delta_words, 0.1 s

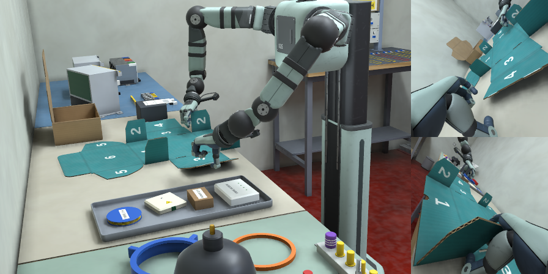R -78 517 1797, 4 92 -38, -37 -34 -86, 32, tips 13 8 91, 13 70 91, 5 37 62, -9 34 55. L -31 486 1341, -24 95 20, 72 31 -62, 32, tips 13 -9 91, 13 -70 92, 5 -37 63, -8 -34 55. Base. Camera 537, -2 29 96, 100 5 0

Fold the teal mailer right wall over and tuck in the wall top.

R right 8 down 1 near 14 cw 2 open 1t500499500i499500500m500500500r500500500 L right 0 close 1t500500500i500500500m500500500r500500501
